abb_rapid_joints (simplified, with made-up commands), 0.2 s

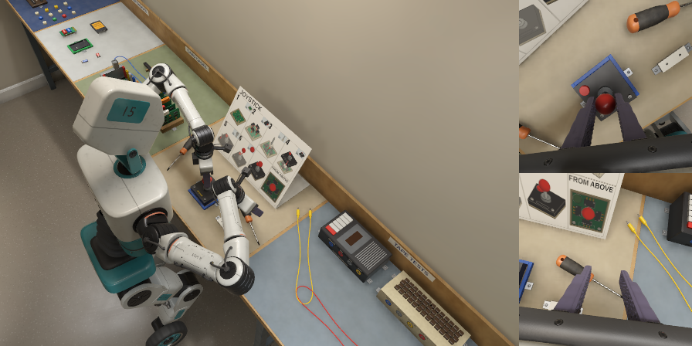R joints 142 63 -121 139 -90 75 62, 403 -236 132, 47 1 -88, 18 -98 8, 50. L joints 113 12 -95 108 -68 83 71, 331 -12 94, 0 0 -100, -39 -92 0, 33. Torso joints 288. Base. Camera -99 -915 1483, 36 48 -80, 83 -55 5
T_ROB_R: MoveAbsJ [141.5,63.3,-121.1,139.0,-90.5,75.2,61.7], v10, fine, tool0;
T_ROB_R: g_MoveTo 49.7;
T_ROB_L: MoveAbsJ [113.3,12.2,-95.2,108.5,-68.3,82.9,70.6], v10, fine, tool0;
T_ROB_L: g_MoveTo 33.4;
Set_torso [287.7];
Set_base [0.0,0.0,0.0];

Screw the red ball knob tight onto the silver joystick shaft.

T_ROB_L: MoveAbsJ [110.1,12.4,-92.2,108.5,-70.6,86.0,44.8], v80, fine, tool0;
T_ROB_L: g_MoveTo 26.0;
